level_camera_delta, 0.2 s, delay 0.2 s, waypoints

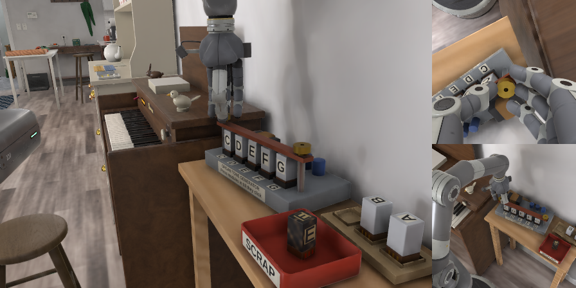R 10 195 826, 0 100 1, 15 -1 99, 23, tips 0 -21 175, 30 16 176, 0 25 179, -30 16 176. Camera 1130, -1 32 95, 100 4 0

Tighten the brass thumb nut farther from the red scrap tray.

R498500501499595500485t500507497i500500500m500491498r500501500
